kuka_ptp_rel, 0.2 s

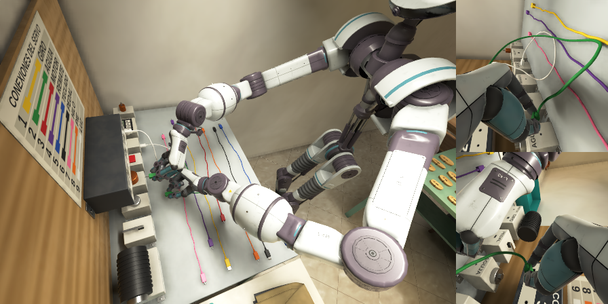R joints 65 5 -58 74 60 -43 -76, 807 278 213, 72 26 -64, -32 95 4, 2, tips 21 42 153, 24 73 155, 9 56 78. L joints 69 57 -89 98 2 -20 14, 761 278 81, 72 26 -64, -37 93 -4, 1, tips 21 -43 153, 24 -73 156, 9 -56 79. Torso joints 554. Base. Camera 647 699 869, -12 -64 -76, -99 2 14

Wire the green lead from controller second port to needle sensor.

R: PTP_REL {A1 1.30, A2 -2.21, A3 0.19, A4 -5.87, A5 4.24, A6 1.09, A7 -5.61}
R: GRIP(0.6)
L: PTP_REL {A1 0.14, A2 -2.03, A3 -0.49, A4 -5.03, A5 0.33, A6 3.55, A7 -0.52}
L: GRIP(0.0)
L: SET_thumb({thumb_x 1.0, thumb_y -0.1, thumb_z 0.3})
